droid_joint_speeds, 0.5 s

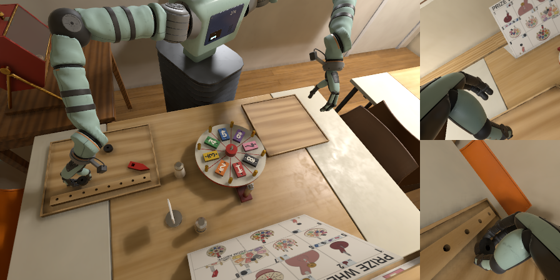R joints 106 120 -145 89 77 -56 131, 230 -745 40, 0 0 -100, -28 -96 1, 23, tips 13 21 104, 19 57 105, 3 56 105. L joints 114 55 -101 97 -107 39 -128, 596 42 191, -9 -28 -96, -94 33 -1, 57, tips 13 -4 104, 18 -74 105, 4 -74 105. Torso joints 164. Base. Camera 685 -635 706, -37 42 -83, 68 73 7

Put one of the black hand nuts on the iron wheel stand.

[-0.56, 0.32, 0.71, 0.72, -0.72, 0.45, -0.68, 0.90, 0.000, 0.000, 0.000, -0.001, -0.002, -0.002, 0.003, 0.002, 0.001, -0.01, -0.01, 0.00, -0.01, 0.00, 0.00, 0.00, 0.28, 0.000, 0.000, 0.000, 0.000, 0.000, 0.000, 0.000, 0.000, 0.000, 0.001, 0.000, 0.000, 0.000]
